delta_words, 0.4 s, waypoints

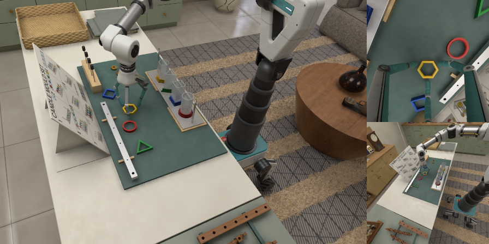R -144 852 864, 0 100 0, -86 0 -50, 66, tips 0 -39 200, 34 19 200, -34 20 199. Base. Camera 1664, 7 73 68, 99 -10 0

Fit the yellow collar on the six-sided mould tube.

R down 9 tipaway 0 close 1i500501500m499501500 B500500500
